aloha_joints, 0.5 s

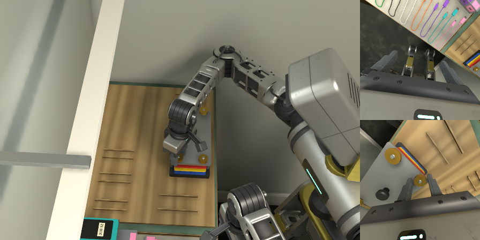R joints 50 74 -48 124 -97 98 96, 346 -313 918, 0 0 -100, 77 64 0, 38. L joints 109 30 -82 112 -68 99 -95, 347 75 1076, 0 0 -100, 0 -100 0, 110. Torso joints 388. Base. Camera 655 486 2103, -23 -60 -76, -95 31 4
[1.895, 0.527, -1.434, 1.956, -1.193, 1.735, -1.662, 1.00, 0.866, 1.287, -0.838, 2.166, -1.698, 1.714, 1.678, 0.34, 0.388, 0.000, 0.000, 0.000]

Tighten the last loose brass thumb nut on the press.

[1.895, 0.527, -1.434, 1.956, -1.193, 1.735, -1.662, 1.00, 0.899, 1.283, -0.816, 2.167, -1.663, 1.758, 1.681, 0.34, 0.388, 0.000, 0.000, 0.000]
